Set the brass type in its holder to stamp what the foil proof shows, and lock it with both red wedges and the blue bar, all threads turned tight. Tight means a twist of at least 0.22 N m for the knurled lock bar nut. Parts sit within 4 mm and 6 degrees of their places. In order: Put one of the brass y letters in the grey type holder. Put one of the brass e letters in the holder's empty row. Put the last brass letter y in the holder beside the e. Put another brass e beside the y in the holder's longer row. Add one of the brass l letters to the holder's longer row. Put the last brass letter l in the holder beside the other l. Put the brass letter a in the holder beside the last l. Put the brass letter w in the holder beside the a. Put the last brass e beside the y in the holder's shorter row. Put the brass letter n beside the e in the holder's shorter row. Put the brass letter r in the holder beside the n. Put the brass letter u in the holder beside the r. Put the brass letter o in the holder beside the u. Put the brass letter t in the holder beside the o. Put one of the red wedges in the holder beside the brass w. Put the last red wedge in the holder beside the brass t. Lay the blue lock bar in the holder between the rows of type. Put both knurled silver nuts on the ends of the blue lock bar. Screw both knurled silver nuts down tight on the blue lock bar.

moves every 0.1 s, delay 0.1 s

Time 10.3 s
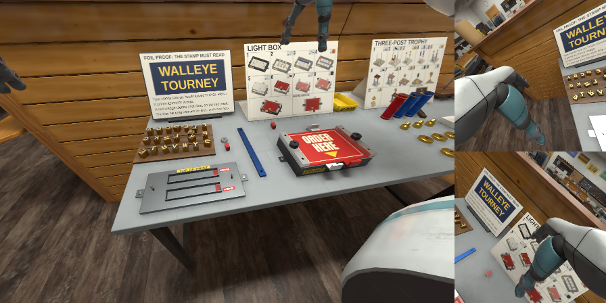C543 R561521399500600500446500584119t521486652i530630654m506630655e655517312 L409525310500600500554500416119t522514652i530370654m506370654e353509204 E468544

hold
B498498495
B492493483
B484486466
B477480450
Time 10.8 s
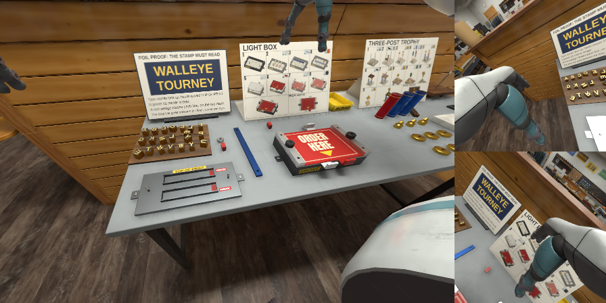C544 R562521399501600499446501584119t521486652i530630654m506630655e654516313 L409525310501600500554500416119t521514652i530370654m506370654e354509202 E468544

B471475438
B466472430
B465471427
B466473429
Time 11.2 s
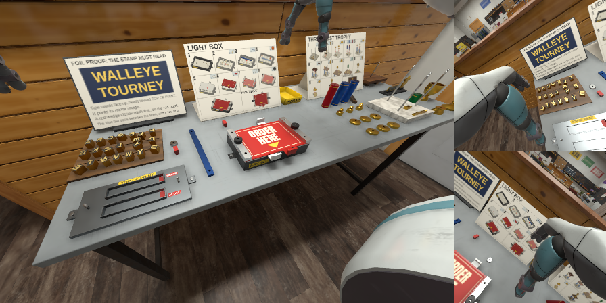C544 R562522399500600499446501584119t521486652i530630654m506630655e649516315 L409525310500600500554500416119t522514652i530370654m506370654e351509200 E468544

B469476436
B475479447
B482485461
B490491478
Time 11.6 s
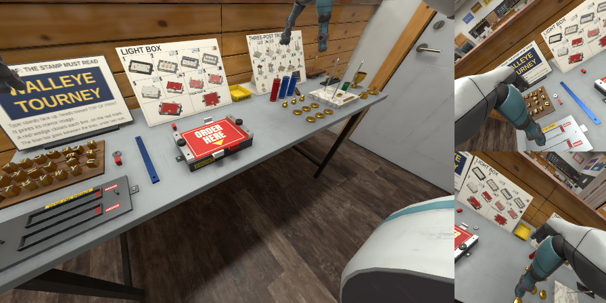C543 R561521399499600500446500584119t521486652i530630654m506630655e651517314 L409524310500600500554501416119t522514652i530370654m506370654e351509203 E468544

hold
hold
hold
hold
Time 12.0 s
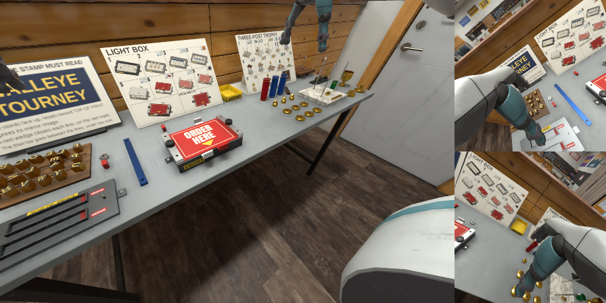C543 R561521399500600500446500584119t521486652i530630654m506630655e655517312 L409525310500600500554500416119t521514652i530370654m506370654e354509204 E468544

hold
hold
hold
hold
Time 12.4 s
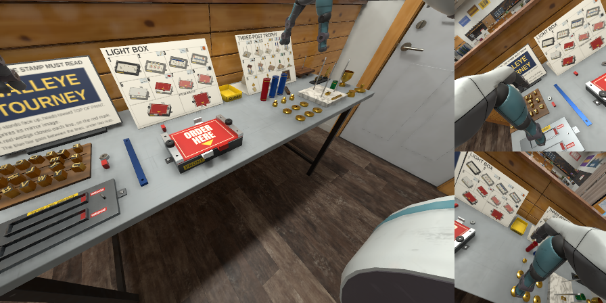C543 R561521399500600499446500584119t521486652i530630654m506630655e654517312 L409525310500600501554500416119t522514652i530370654m506370654e353509204 E468544

hold
hold
hold
R500501500e501499500 L500501500e500498499
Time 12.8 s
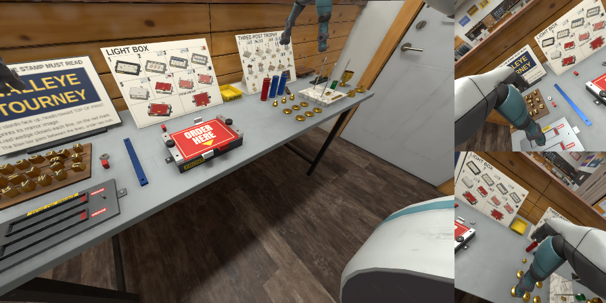C543 R561521399500600500446500584119t521486652i530630654m506630655e655517312 L409525310500600501554500416119t522514652i530370654m506370654e353509204 E468544

Le500496498
hold
Re501498500 Le500495497
Re502497499 Le500493497
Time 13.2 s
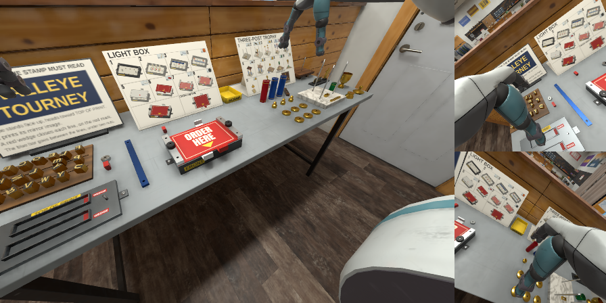C543 R561524399500600499446501584119t521486652i530630654m506630655e655519312 L409528311500600501554500416119t522514652i530370654m506370654e353510204 E468544

Re502495499 Le500491496
R500502500e502497499 Le500493496
Re502497499 Le500491496
Re502497500 Le500491496
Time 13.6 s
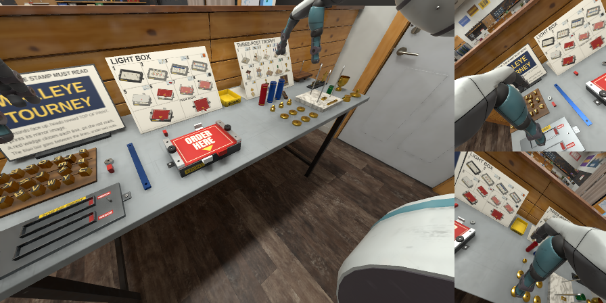C543 R560530401500600499446500584119t521486652i530630654m506630655e655523313 L408533312500600500554500416119t522514652i530370654m506370654e352513204 E468544

Re502496500 Le501489496
Re502497499 L500502500e500489495
Re501497499 Le500489496
Re501496499 Le500488495
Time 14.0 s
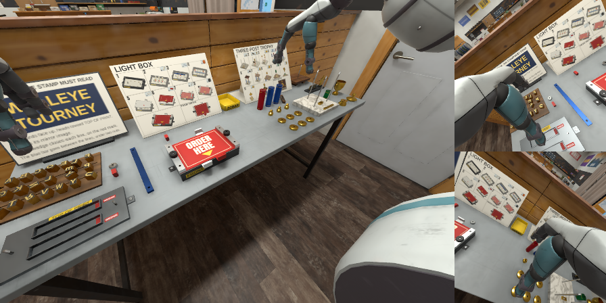C543 R559538402500600499446500584119t521486652i530630654m506630655e654530315 L407541314500600500554500416119t522514652i530370654m506370654e351517204 E468544

Re501498500 Le500490496
R501501501e501498499 Le500489496
Re501497499 Le500486495
Re501497499 L500501499e500486495
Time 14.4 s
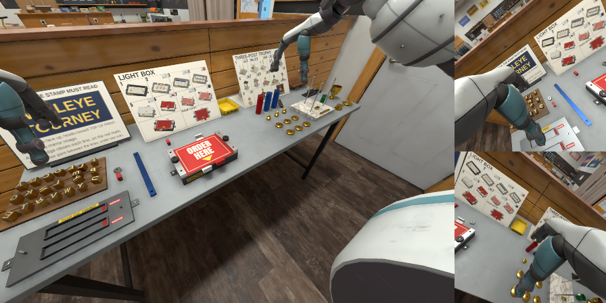C543 R558546404500600500446500584119t521486652i530630654m506630655e654537316 L406550316500600500554500416119t522514652i530370654m506370654e350521204 E468544

Re500497499 Le500487495
Re500497499 Le500486496
Re499497498 L500501500e500487497
Re499497498 Le501487496
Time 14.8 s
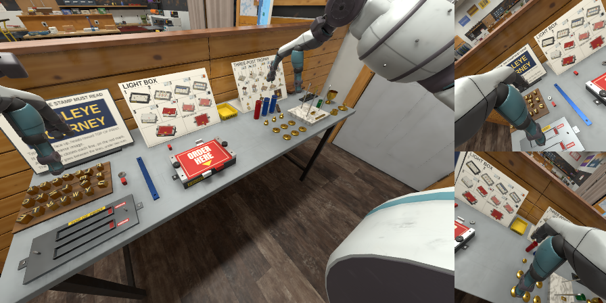C543 R557556406500600500446500584119t521486652i530630654m506630655e653545317 L405559317500600500554500416119t522514652i530370654m506370654e349524204 E468544

Re500495497 Le501485496
Re500495497 Le502486496
R500501500e500494497 Le502486496
Re500493497 Le502485496
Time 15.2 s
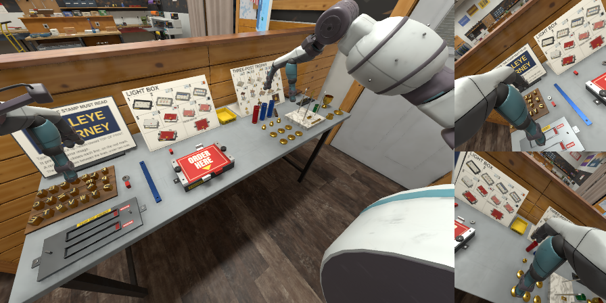C543 R555566408500600499446501584119t521486652i530630654m506630655e651553318 L403569320500600500554500416119t522514652i530370654m506370654e348528205 E468544

Re500493497 Le502487496
Re500494497 Le503488496
Re500492496 Le503486496
Re500490495 Le503485496
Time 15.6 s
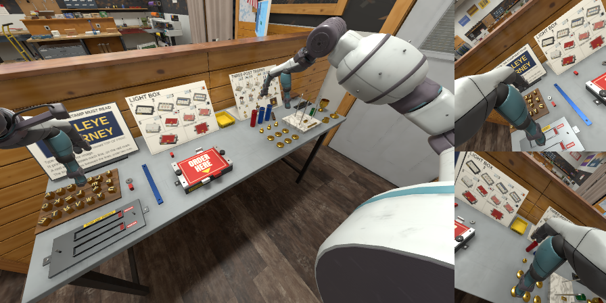C543 R554574411500600499446501584119t521486652i530630654m506630655e650559320 L401578323500600500554500416119t522514652i530370654m506370654e347531207 E468544

Re500490495 Le504483496
Re500490495 Le505483495
R501500500e500489495 Le506481495
Re499489494 Le506480495
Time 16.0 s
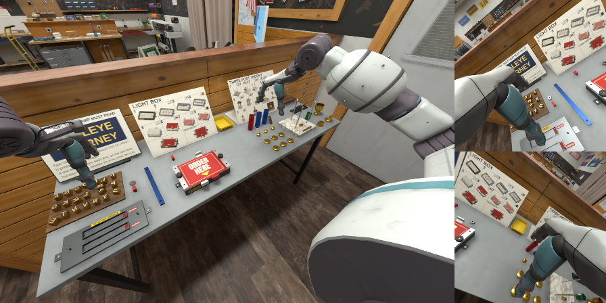C543 R551585415500600499446501584119t521486652i530630654m506630655e647565322 L399588327500600500554500416119t522514652i530370654m506370654e346535210 E468544

R500500500e499490495 L500500499e507480495
Re498492496 L500499499e506484495
Re498495497 Le505488496
R500500500e498497497 Le505490497
